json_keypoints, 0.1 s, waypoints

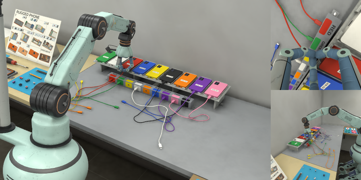R 584 50 88, -15 4 -99, 98 -12 -15, 2, tips 0 -9 132, 5 4 131, -11 -2 133. Base. Camera -874 -842 1019, 74 41 -53, 48 -87 0
{"arm": {"points": [601.0, 45.3, 206.1, 573.0, 51.5, 89.1, 594.1, 49.0, 85.9], "thumb": [0.0, -8.6, 132.4], "index": [5.4, 3.6, 131.4], "middle": [-11.1, -2.0, 133.5]}, "base": [0.0, 0.0, 0.000]}

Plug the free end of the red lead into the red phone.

{"arm": {"points": [603.1, 47.4, 208.5, 576.2, 53.0, 91.2, 595.9, 50.7, 88.3], "thumb": [0.0, -6.2, 131.3], "index": [4.0, 3.4, 130.8], "middle": [-3.4, 2.5, 130.4]}, "base": [0.1, 0.5, 0.000]}
